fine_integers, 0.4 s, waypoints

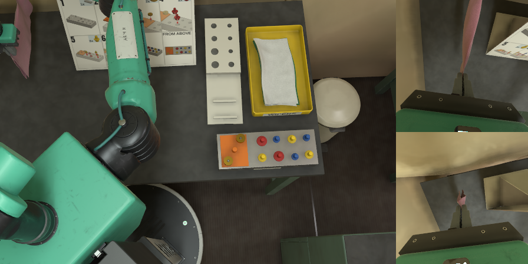R 723 -346 1085, 0 0 -100, -72 -69 0, 2. L 589 -210 1085, -1 0 -100, -73 -69 1, 2. Base. Camera -190 -179 2221, 17 -19 -97, -73 -68 0
72253,-34630,108539,28887,-12265,39,228,58855,-20968,108471,28800,-12403,-67,228,0,0,0

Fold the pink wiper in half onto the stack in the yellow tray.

72404,-34729,108394,28883,-12263,38,84,59014,-21059,108355,28800,-12405,-66,0,-811,584,-28
